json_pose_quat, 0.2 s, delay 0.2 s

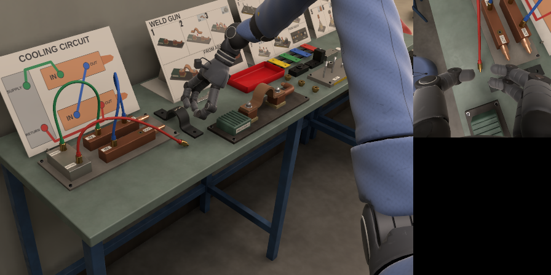R 510 -880 116, 43 30 -85, 51 -86 -5, 27, tips 0 -25 159, 15 24 160, -15 24 160. Base. Camera 362 337 856, 7 -83 -56, -99 -11 5
{"arm": {"position": [0.510, -0.880, 0.116], "rotation": [0.094, -0.929, -0.249, -0.259], "gripper": 0.027, "thumb": [0.000, -0.025, 0.159], "index": [0.015, 0.024, 0.160], "middle": [-0.015, 0.024, 0.160]}, "base": [0.000, 0.000, 0.000]}

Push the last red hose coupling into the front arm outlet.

{"arm": {"position": [0.498, -0.888, 0.095], "rotation": [0.096, -0.928, -0.251, -0.258], "gripper": 0.028, "middle": [-0.015, 0.025, 0.160]}}
